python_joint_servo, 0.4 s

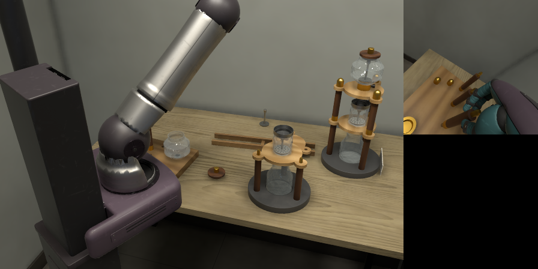R joints 10 47 56 113 -3 27 -75, 330 317 173, 0 0 -100, -35 94 0, 12, tips 15 33 124, 23 59 125, 5 60 125, -10 41 57, -21 40 52. Torso joints 672. Base. Camera -327 -701 848, 56 64 -52, 74 -68 -3
arm.servo_j([0.177, 0.821, 0.980, 1.971, -0.059, 0.472, -1.317])
arm.gripper.move(0.012)
arm.move_thumb(0.015, 0.033, 0.124)
arm.move_index(0.023, 0.059, 0.125)
arm.move_middle(0.005, 0.060, 0.125)
arm.move_ring(-0.010, 0.041, 0.057)
arm.move_little(-0.021, 0.040, 0.052)
torso.move(0.672)
base.move(0.000, 0.000, 0.000)

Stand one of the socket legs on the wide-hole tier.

arm.servo_j([0.402, 0.650, 1.150, 1.953, 0.048, 0.665, -1.313])
arm.gripper.move(0.000)
arm.move_thumb(0.016, 0.049, 0.118)
arm.move_index(0.022, 0.050, 0.122)
arm.move_middle(0.005, 0.051, 0.122)
arm.move_ring(-0.011, 0.043, 0.056)
arm.move_little(-0.022, 0.042, 0.050)
